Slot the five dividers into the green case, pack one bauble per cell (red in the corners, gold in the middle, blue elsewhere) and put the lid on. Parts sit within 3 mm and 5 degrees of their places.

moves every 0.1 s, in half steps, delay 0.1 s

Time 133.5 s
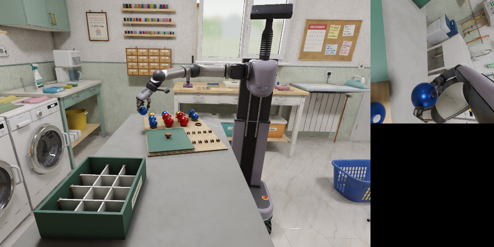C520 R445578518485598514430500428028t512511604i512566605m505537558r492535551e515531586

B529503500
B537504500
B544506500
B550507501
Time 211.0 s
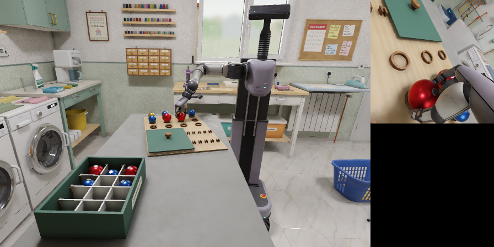C520 R496597556500600500420500441035t513506605i513572606m505536560r492534553e535533640

Rm500500498
Rr500501499
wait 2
R502484499
R502466499
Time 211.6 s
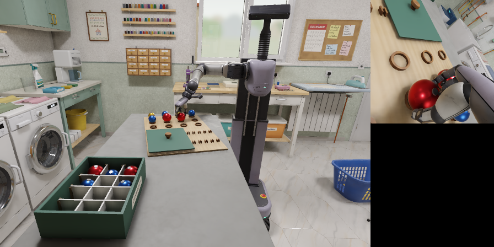C520 R496597556500600500420500441035t513507605i512571605m505536558r492535551e535533640

R502440499
R499418496
R488406479497498499500
R474408459495496498500
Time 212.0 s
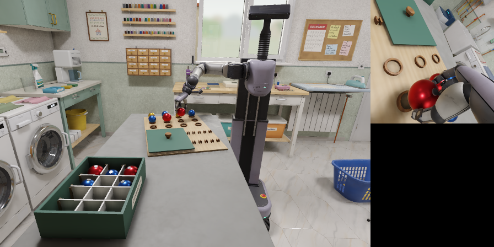C520 R496588556500600500419500441035t513507605i512571605m505536558r492535551e536531641

R452432430490494497500
R437462408488490496500
R427484393486488497500
R423494388484488497500
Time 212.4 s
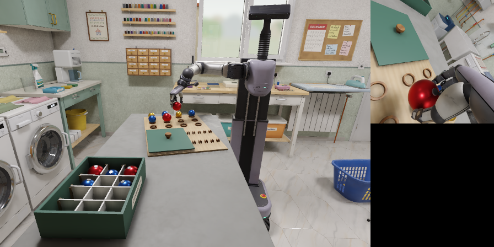C520 R488578545502600495422498438035t513507605i512571605m505536558r492535551e530530635

R423496386484488497500
R421498387483488496500
R421498387481488496500
R421500387482488498500
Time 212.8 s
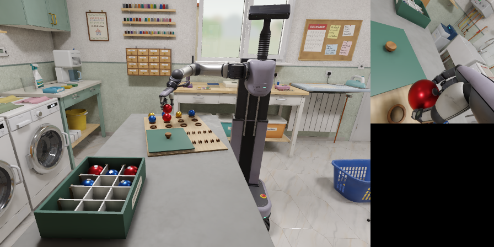C520 R475577527506599486426495433035t513507605i512571605m505536558r492535551e520532620

R422498390482490498500
R427498397485490499500
R440498414487492499500
R454498436489494500500
